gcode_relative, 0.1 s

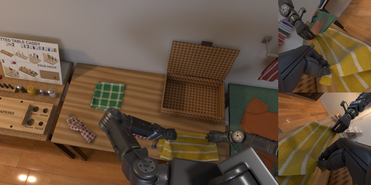R 391 -143 98, 20 9 -98, -9 99 8, 0, tips 13 32 105, 19 42 106, 4 41 105, -11 38 102, -23 39 92. L 371 84 90, 21 -6 -98, -6 100 -8, 0, tips 11 -31 105, 18 -42 106, 1 -42 106, -11 -38 103, -24 -40 92. Base. Camera -29 219 1420, 45 6 -89, 15 -99 1

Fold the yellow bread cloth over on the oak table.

T1 G91 G1 X5.2 Y1.4 Z-8.6 A-0.3 B0.1 C-0.3 S0.0
T2 G91 G1 X4.0 Y0.2 Z-6.7 A0.3 B0.2 C0.3 S0.0
